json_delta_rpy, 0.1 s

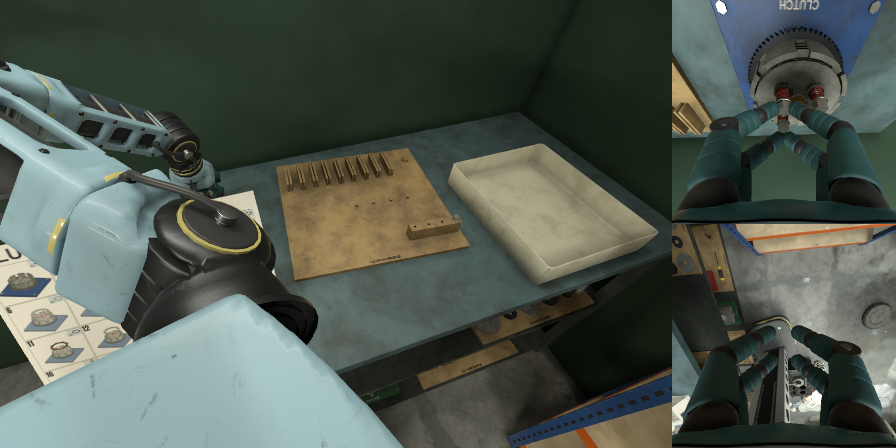R 434 -258 274, 0 0 -100, -30 -95 0, 15, tips 19 -16 131, 19 15 131, -19 16 131, -19 -16 131. L 111 692 125, 6 37 -93, -97 24 3, 7, tips 19 12 130, 19 -12 130, -19 -5 128, -19 6 128. Base. Head 58 49. Camera 93 68 638, 34 56 -75, 85 -52 0

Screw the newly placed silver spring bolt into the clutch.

{"left": {"position": {"x": 2.4, "y": -1.6, "z": -0.1}, "rotation": {"roll": 0.0, "pitch": 0.1, "yaw": -11.6}, "grip": 0.00, "middle": {"middle_x": 0.0, "middle_y": -0.9, "middle_z": 0.9}}}
